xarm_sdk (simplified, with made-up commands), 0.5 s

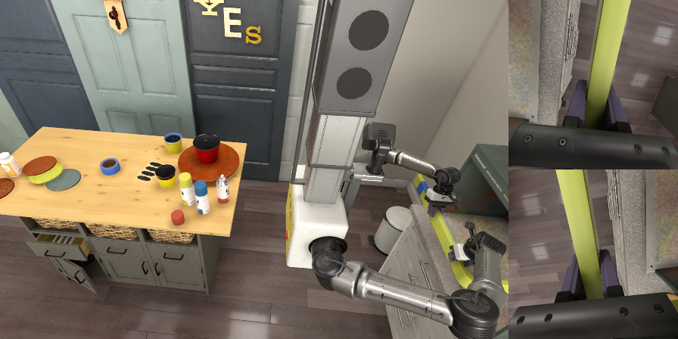R 544 -92 270, 0 33 -94, 100 -1 0, 20. L 546 127 271, -1 -32 -95, -100 1 0, 20. Base. Camera -200 -757 1250, -3 74 -67, 100 7 3
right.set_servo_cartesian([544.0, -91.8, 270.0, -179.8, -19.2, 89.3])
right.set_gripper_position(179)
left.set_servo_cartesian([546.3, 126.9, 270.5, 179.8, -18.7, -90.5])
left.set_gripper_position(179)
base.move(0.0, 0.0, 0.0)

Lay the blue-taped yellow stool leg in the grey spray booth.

right.set_servo_cartesian([544.7, -91.5, 225.2, -179.9, -19.0, 89.4])
right.set_gripper_position(2)
left.set_servo_cartesian([546.9, 127.2, 226.1, 179.8, -18.8, -90.5])
left.set_gripper_position(0)
base.move(-0.2, 0.0, 0.0)
